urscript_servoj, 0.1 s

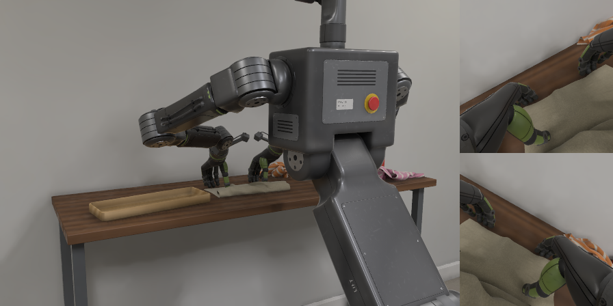R joints 40 30 -55 98 26 -68 58, 531 -90 17, 0 21 -98, 100 0 0, 71, tips 15 3 124, 21 90 125, 4 90 125, -12 91 122, -28 93 108. L joints 64 32 -88 97 31 -60 84, 530 62 17, 1 -21 -98, -100 -2 0, 72, tips 15 -3 124, 21 -90 125, 4 -91 125, -13 -91 122, -27 -90 109. Torso joints 405. Base. Camera -835 728 376, 88 -45 -16, -46 -89 0
servoj([0.7006, 0.5226, -0.9574, 1.7126, 0.4479, -1.1788, 1.0129]) # right
rq_move(66) # right
set_thumb([0.015, 0.003, 0.124]) # right
set_index([0.021, 0.090, 0.125]) # right
set_middle([0.004, 0.090, 0.125]) # right
set_ring([-0.012, 0.091, 0.122]) # right
set_little([-0.028, 0.093, 0.108]) # right
servoj([1.1120, 0.5615, -1.5391, 1.6950, 0.5420, -1.0461, 1.4706]) # left
rq_move(63) # left
set_thumb([0.015, -0.003, 0.124]) # left
set_index([0.021, -0.090, 0.125]) # left
set_middle([0.004, -0.091, 0.125]) # left
set_ring([-0.013, -0.091, 0.122]) # left
set_little([-0.027, -0.090, 0.109]) # left
set_torso([0.405])
set_base([0.000, 0.000, 0.0000])

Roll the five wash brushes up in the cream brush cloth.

servoj([0.7068, 0.5252, -0.9533, 1.7205, 0.4621, -1.1940, 1.0096]) # right
rq_move(123) # right
set_thumb([0.015, 0.015, 0.124]) # right
set_index([0.021, 0.078, 0.125]) # right
set_middle([0.004, 0.077, 0.125]) # right
set_ring([-0.012, 0.079, 0.122]) # right
set_little([-0.028, 0.080, 0.109]) # right
servoj([1.1195, 0.5646, -1.5346, 1.7033, 0.5586, -1.0555, 1.4648]) # left
rq_move(122) # left
set_thumb([0.015, -0.016, 0.124]) # left
set_index([0.021, -0.078, 0.125]) # left
set_middle([0.004, -0.079, 0.125]) # left
set_ring([-0.013, -0.079, 0.122]) # left
set_little([-0.028, -0.079, 0.109]) # left
set_base([0.000, 0.000, 0.0002])
